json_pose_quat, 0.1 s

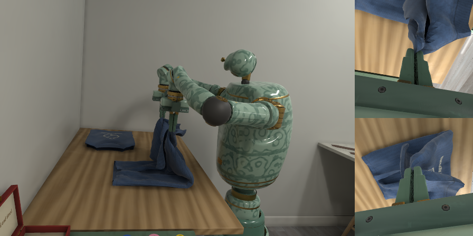R 438 -128 1062, -1 0 -100, -100 0 1, 3. L 432 130 1061, 0 0 -100, -100 1 0, 3. Base. Camera 642 1197 1319, -20 -96 -19, -98 19 11
{"right": {"position": [0.438, -0.128, 1.062], "rotation": [0.004, 0.705, -0.709, -0.002], "gripper": 0.003}, "left": {"position": [0.432, 0.130, 1.061], "rotation": [0.001, -0.705, 0.710, 0.001], "gripper": 0.003}, "base": [0.000, 0.000, 0.000]}

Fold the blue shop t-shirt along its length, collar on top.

{"right": {"position": [0.439, -0.128, 1.062], "gripper": 0.001}, "left": {"gripper": 0.001}, "base": [0.012, 0.000, 0.002]}
